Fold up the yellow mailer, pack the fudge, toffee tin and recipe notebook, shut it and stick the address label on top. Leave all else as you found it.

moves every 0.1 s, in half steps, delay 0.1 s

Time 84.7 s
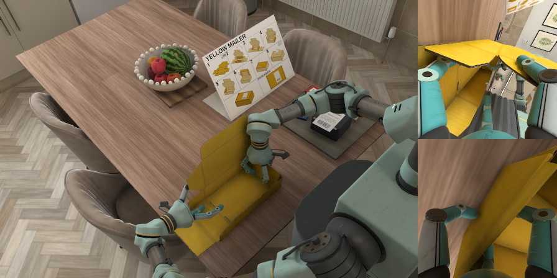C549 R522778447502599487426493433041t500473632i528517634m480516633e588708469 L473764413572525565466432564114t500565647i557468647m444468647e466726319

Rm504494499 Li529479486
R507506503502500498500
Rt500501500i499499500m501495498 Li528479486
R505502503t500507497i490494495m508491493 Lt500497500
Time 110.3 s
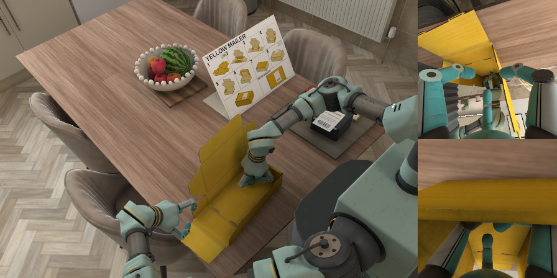C549 R512779439487599500527504404013t500505642i517510608m484509608e582703468 L458760397552574542422522558048t500532633i527484633m473484633e455698308

Rt500484510 L503520506
Rt500482510 L505512505
R509528491t500481511 L505512503
Rt500480511 L505512505500500500500
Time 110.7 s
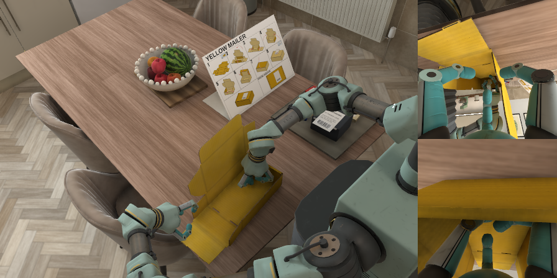C549 R513779439487599500527504404012t500505644i517510608m484509608e582702468 L459765398553573543422523558048t500532633i527484633m473484633e456702312

Rt500479511 L505512503
Rt500480510 L505512505
R507532493 L505512505
Rt500476510 L505512505
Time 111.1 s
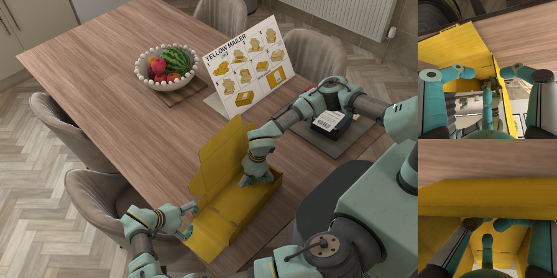C549 R513778439487599500527504404012t500505645i517510608m484509608e582702468 L459767399553573543422523558048t500532633i527484633m473484633e456703313

Rt500474510 L503508504
hold
Rt500477510
Rt500477510
Rt500476510
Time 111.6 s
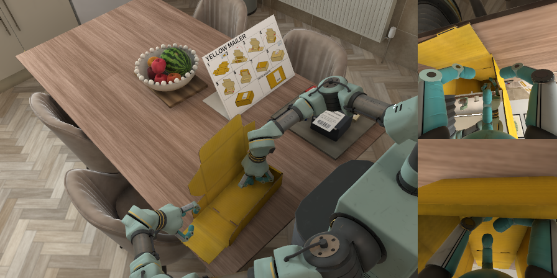C549 R513778438487599500527503404011t500503645i517510608m484509608e582702468 L460769399553573543422523558048t500532633i527484633m473484633e456704313

hold
hold
L500498502
Rt500475510 L498498502
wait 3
Rt500475511
Le495486507
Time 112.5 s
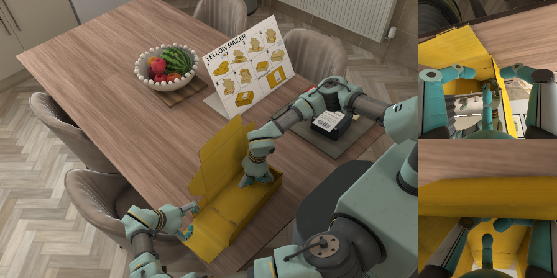C549 R513778438487599500527503404010t500502644i517510608m484509608e582702468 L459769400553573543422523558048t500532633i527484633m473484633e456704314

Le491474509
Le489464510
Le490464512
Le490464516
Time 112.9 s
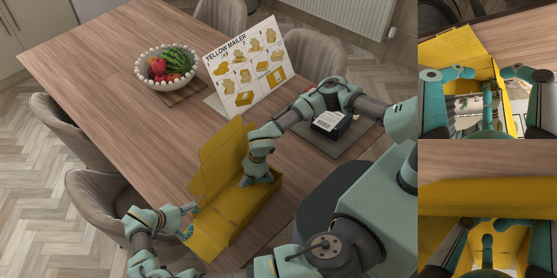C549 R513778438487599500527503404010t500502644i517510608m484509608e582702468 L459769400553573543422523558048t500532633i527484633m473484633e455701315

Le491464518
L502500502e493464517
Le493466519
Le493466521
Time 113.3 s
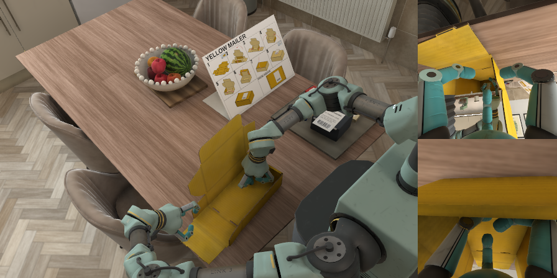C549 R513778438487599500527503404010t500502644i517510608m484509608e582702468 L460769400553573543422523558048t500532633i527484633m473484633e453694317

L505502507e496472525
Rt500475512 L518514524e499490535
L532524535
L545528529499498496500
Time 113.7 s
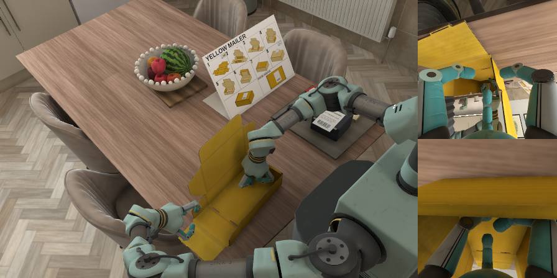C549 R513778438487599500527503404011t500502645i517510608m484509608e582702468 L461770402553573543422523558048t500532633i527484633m473484633e453690321

Rt500473511 L551524512499494492500
L557516487496490490500
L562508472494488489500
Rt500472511 L571504475492486489500
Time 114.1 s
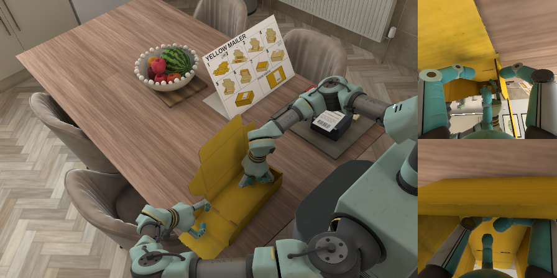C549 R513778438487599500527503404011t500503645i517510608m484509608e582702468 L470774403555571544421527554048t500532633i527484633m473484633e453692322

L575504490490480487500
L573502511482468487500
Rt500472510 L567498526475456486500
L556496536471448484500
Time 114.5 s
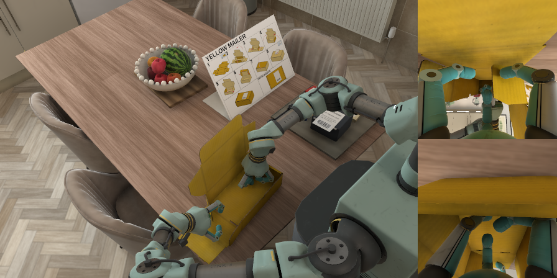C549 R513778438487599500527503404010t500502646i517510608m484509608e582702468 L482775402553571546416537540048t500532633i527484633m473484633e453691318

L547496541469446485500
L539496544469444485500
L534498549473442486500
L531498556486440490500
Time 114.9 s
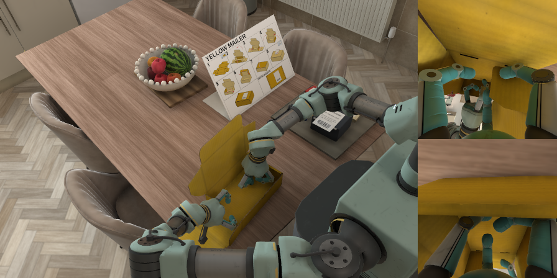C549 R513778438487599500527503404010t500501645i517510608m484509608e582702468 L490775409544575549413549504048t500532633i527484633m473484633e452684328

Rt500474511e501518494 L525498559499444496500e522454602
L519498554511452504500e520482576
L509504545516460512500e513508546
L504504540517464518500e511528533
